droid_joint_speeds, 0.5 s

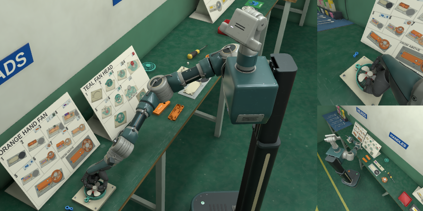R joints 66 -2 -94 57 31 -46 105, 658 210 27, 9 46 -88, 98 -20 -1, 16, tips 18 26 106, 17 69 107, 7 44 69, -10 40 61, -21 39 55. Torso joints 718. Base. Camera 419 1184 1337, -2 -75 -66, -100 3 0

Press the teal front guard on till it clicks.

[0.07, 0.35, 0.07, 0.63, -0.07, -0.35, 0.17, 0.73, -0.003, -0.014, 0.001, -0.002, 0.012, 0.000, 0.000, -0.003, 0.006, 0.000, 0.000, 0.006, 0.001, -0.001, 0.004, -0.001, 0.000, 0.000, 0.000]
